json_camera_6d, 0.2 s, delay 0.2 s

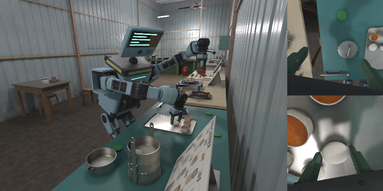R 232 192 1143, -8 89 44, -87 16 -47, 57. L 471 -213 1286, 3 96 29, -65 23 -72, 110. Base. Camera 534, -3 -96 -28
{"right": {"position": [0.232, 0.192, 1.143], "rotation": [0.494, 0.419, -0.762, -0.866, 0.161, -0.473], "gripper": 0.057}, "left": {"position": [0.471, -0.213, 1.286], "rotation": [0.760, 0.166, -0.628, -0.649, 0.235, -0.723], "gripper": 0.110}, "base": [0.000, 0.000, 0.000]}

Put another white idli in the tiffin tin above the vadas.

{"right": {"position": [0.231, 0.188, 1.140], "rotation": [0.494, 0.419, -0.762, -0.866, 0.161, -0.473], "gripper": 0.050}, "left": {"position": [0.471, -0.213, 1.286], "rotation": [0.760, 0.166, -0.628, -0.649, 0.235, -0.723], "gripper": 0.110}, "base": [0.000, 0.000, 0.000]}
